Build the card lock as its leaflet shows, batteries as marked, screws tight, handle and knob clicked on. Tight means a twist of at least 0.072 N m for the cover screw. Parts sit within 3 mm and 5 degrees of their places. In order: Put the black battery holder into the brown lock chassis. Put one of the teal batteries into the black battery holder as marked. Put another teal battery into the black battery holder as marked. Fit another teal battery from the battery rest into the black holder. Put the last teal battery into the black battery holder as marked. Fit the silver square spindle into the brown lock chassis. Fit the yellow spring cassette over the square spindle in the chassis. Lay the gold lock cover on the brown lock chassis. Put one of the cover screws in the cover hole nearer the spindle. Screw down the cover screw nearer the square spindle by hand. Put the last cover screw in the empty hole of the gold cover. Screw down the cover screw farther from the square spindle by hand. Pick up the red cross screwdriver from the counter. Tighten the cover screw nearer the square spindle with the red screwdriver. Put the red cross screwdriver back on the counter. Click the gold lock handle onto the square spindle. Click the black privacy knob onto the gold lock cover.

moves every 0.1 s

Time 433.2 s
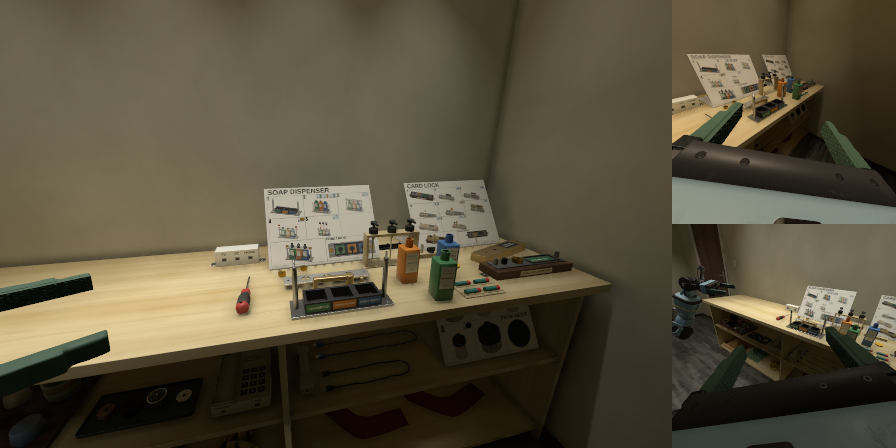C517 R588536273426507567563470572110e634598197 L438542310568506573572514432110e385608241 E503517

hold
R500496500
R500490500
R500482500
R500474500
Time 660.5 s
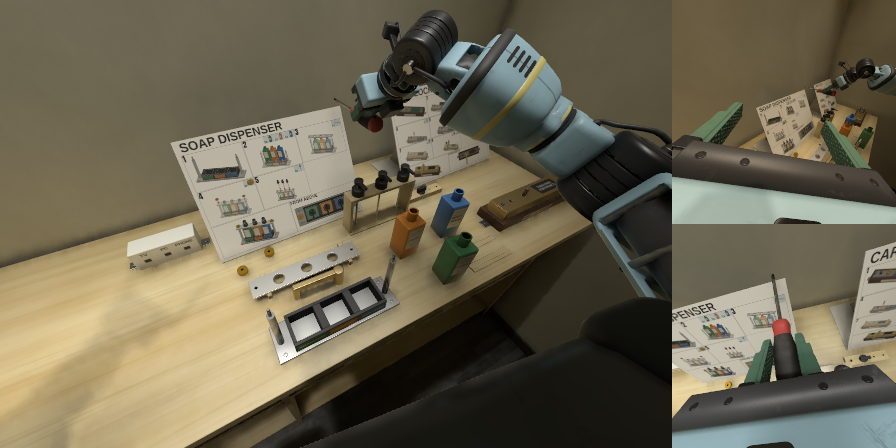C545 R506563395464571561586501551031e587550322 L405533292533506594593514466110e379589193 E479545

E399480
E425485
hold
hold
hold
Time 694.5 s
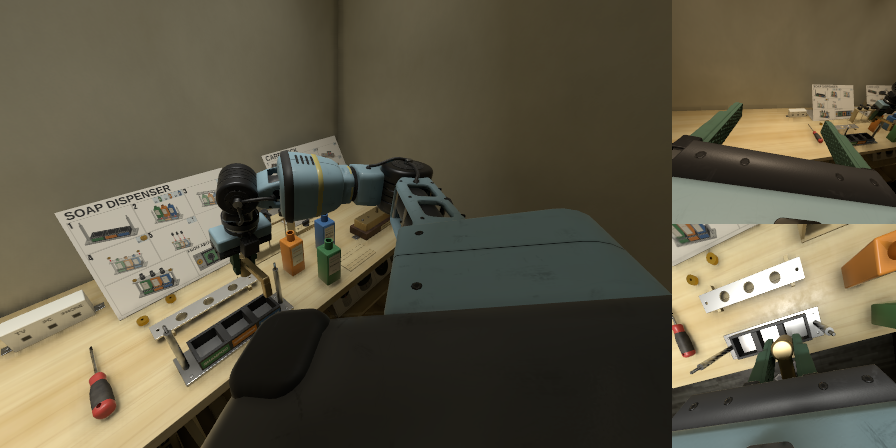C532 R449601362482597514574504567024e537552368 L394538187445506583583514554110e457595106 E426532

R511474492505465505500
R510476492505467505500
R508481494504475503500
R505489496502485502500
R502495498501492501500
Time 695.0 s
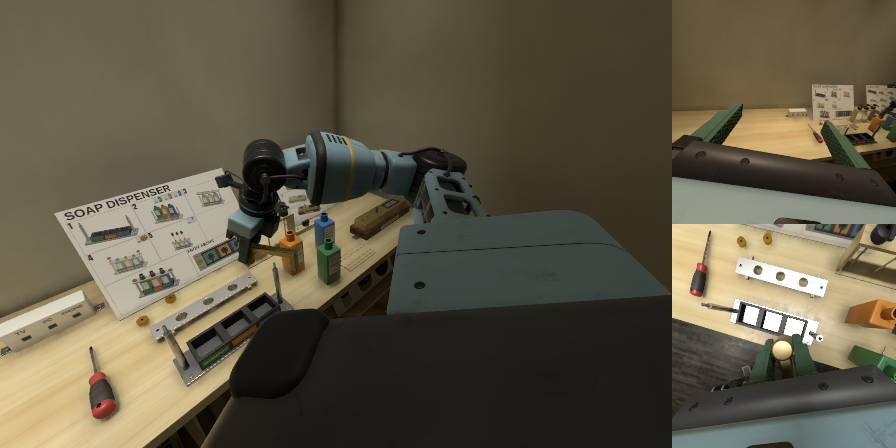C532 R455588358467594507523500597024e548547366 L394538187445506583583514554110e457595106 E426532

hold
hold
hold
B501498498
B503495495
B505491492
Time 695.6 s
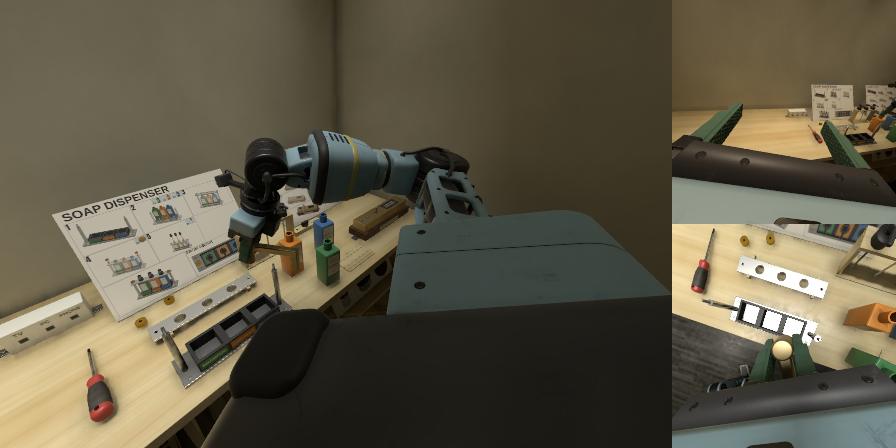C532 R455588358466594507521500598024e549547367 L394538187445506583583514554110e456595107 E426532

B507487489
B509484486
B511481483
B513478480
B515475478
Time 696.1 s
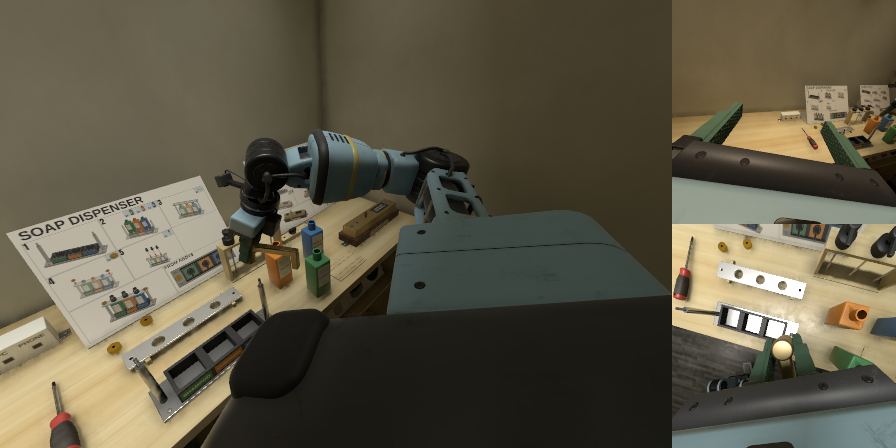C532 R455588358466594507521500598024e549547366 L394538187445506583583514554110e457595106 E426532

B516472476
B516470473
B517468471
B519466470
B520464468
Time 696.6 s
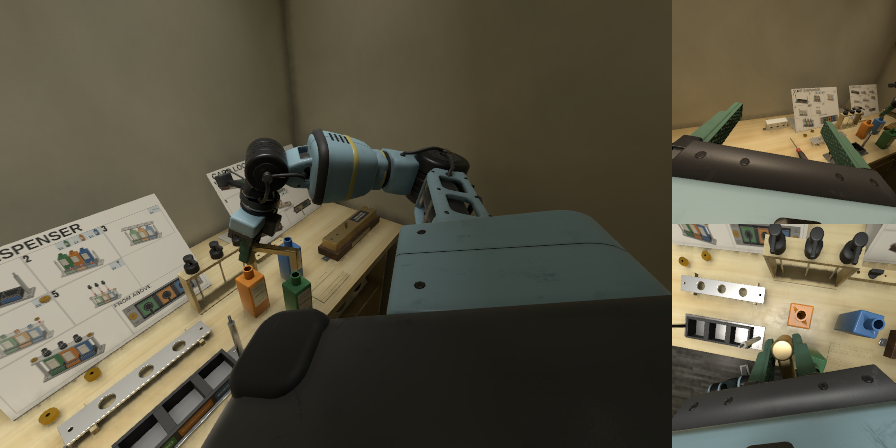C532 R455588358466594507521500598024e550547368 L394538187445506583583514554110e455595109 E426532

B520463467
B521462466
B521462466
B521461466
B521461466
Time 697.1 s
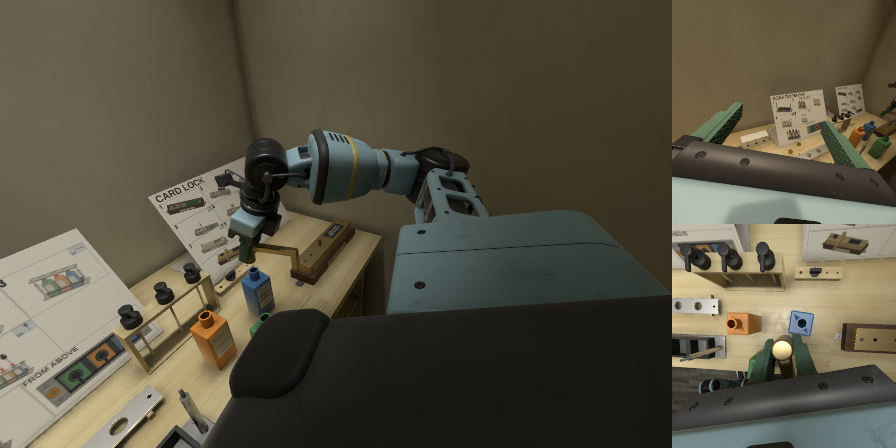C532 R455588358466594507521500598024e549547366 L394538187445506583583514554110e457595106 E426532

B521462467
B520463467
B519464468
B519466469
B518468471
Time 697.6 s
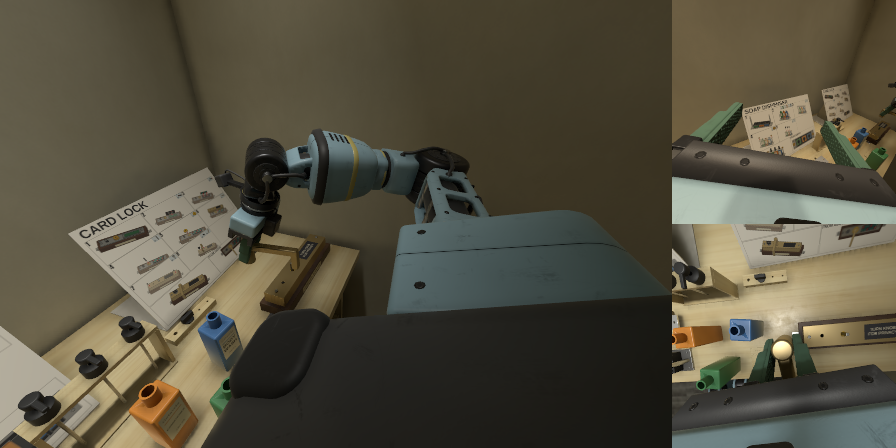C532 R455588358466594507521500598024e549547366 L394538187445506583583514554110e457595106 E426532

B517470473
B516472475
B514474477
B512477480
B511481483
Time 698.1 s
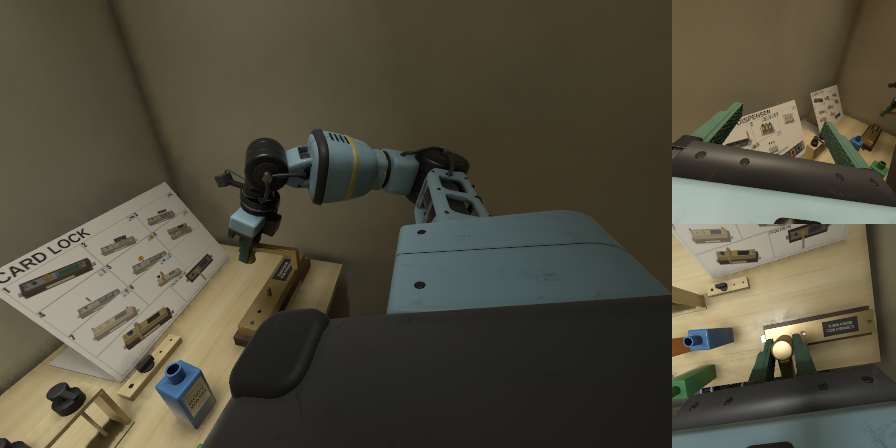C532 R455588358466594507521500598024e549547366 L394538187445506583583514554110e457595105 E426532

B510484486
B508487488
B505491492
B503494495
hold
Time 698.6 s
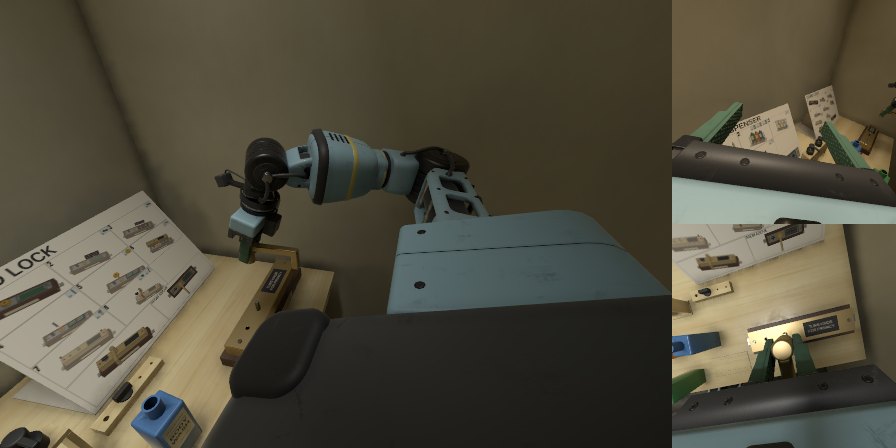C532 R455588358467594507521500598024e549547366 L394538187445506583583514554110e457595106 E426532

hold
hold
E507502
E528507
E559514
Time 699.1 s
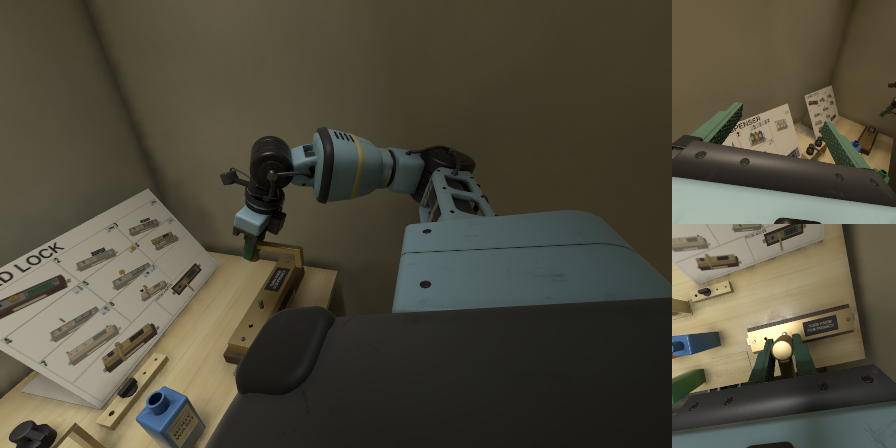C533 R460588360467594508525500597024e553547364 L392538191448506585585514551110e452594108 E428533

E592522
E620528
E637532
E643534
E635532
